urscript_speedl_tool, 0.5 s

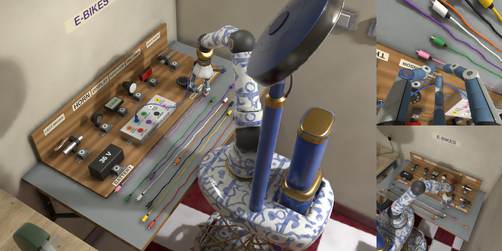R 47 1327 1502, -6 99 -10, -53 -11 -84, 20, tips 0 -18 147, 15 9 147, -16 9 146. Base. Camera 1387, -1 72 69, 100 1 0

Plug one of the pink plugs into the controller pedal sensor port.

speedl(in_tool([-0.002, 0.010, 0.050, -0.49, 0.00, 0.01]), a=5)
rq_move(219)
set_thumb([0.000, 0.000, 0.000])
set_index([0.000, 0.000, 0.000])
set_middle([0.000, 0.000, 0.000])
set_base([0.000, 0.000, 0.000])
